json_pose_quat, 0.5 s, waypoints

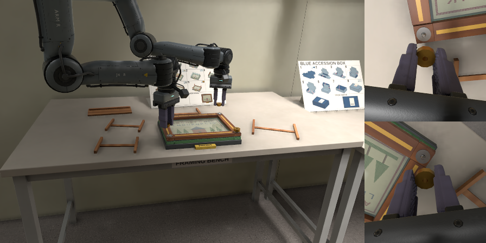R 281 -23 96, 0 0 -100, -54 -84 0, 26. L 495 249 96, 0 0 -100, -100 8 0, 24. Base. Camera 371 -981 485, -3 93 -37, 100 4 3
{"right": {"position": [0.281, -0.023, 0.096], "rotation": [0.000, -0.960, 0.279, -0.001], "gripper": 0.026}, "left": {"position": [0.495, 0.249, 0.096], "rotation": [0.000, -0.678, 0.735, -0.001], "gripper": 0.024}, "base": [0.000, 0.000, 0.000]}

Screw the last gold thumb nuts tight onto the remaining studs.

{"right": {"position": [0.281, -0.022, 0.097], "rotation": [0.000, -0.965, 0.262, -0.001], "gripper": 0.000}, "left": {"position": [0.499, 0.251, 0.097], "rotation": [0.004, -0.703, 0.711, 0.001], "gripper": 0.000}}
